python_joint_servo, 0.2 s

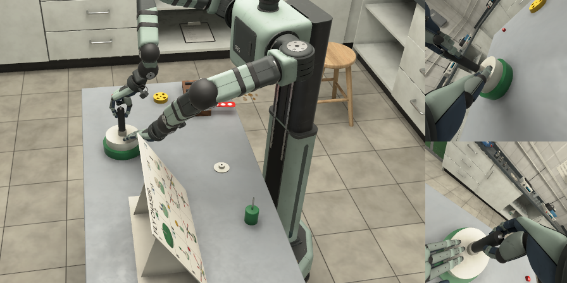R joints 108 20 40 111 57 33 28, 497 -185 151, 3 7 -100, 88 -48 -1, 18, tips 15 25 104, 20 57 106, 6 54 106, -9 36 47. L joints 85 3 43 87 5 18 -74, 444 -82 49, 3 -4 -100, -48 87 -5, 25, tips 47 -87 62, 23 -120 81, 4 -129 86, -15 -122 82. Torso joints 816. Base. Camera 940 1390 1292, -36 -70 -61, -90 43 4
right.servo_j([1.889, 0.349, 0.705, 1.941, 0.987, 0.572, 0.486])
right.gripper.move(0.018)
right.move_thumb(0.015, 0.025, 0.104)
right.move_index(0.020, 0.057, 0.106)
right.move_middle(0.006, 0.054, 0.106)
right.move_ring(-0.009, 0.036, 0.047)
left.servo_j([1.484, 0.056, 0.757, 1.517, 0.086, 0.306, -1.285])
left.gripper.move(0.025)
left.move_thumb(0.047, -0.087, 0.062)
left.move_index(0.023, -0.120, 0.081)
left.move_middle(0.004, -0.129, 0.086)
left.move_ring(-0.015, -0.122, 0.082)
torso.move(0.816)
base.move(0.000, 0.000, 0.000)

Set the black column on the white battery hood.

right.servo_j([1.837, 0.158, 0.761, 1.778, 1.262, 0.299, 1.002])
right.gripper.move(0.003)
right.move_thumb(0.015, 0.032, 0.102)
right.move_index(0.018, 0.044, 0.103)
right.move_middle(0.005, 0.046, 0.103)
left.servo_j([1.486, 0.036, 0.760, 1.495, 0.144, 0.275, -1.253])
left.gripper.move(0.010)
left.move_middle(0.002, -0.114, 0.100)
left.move_ring(-0.015, -0.121, 0.082)
torso.move(0.814)
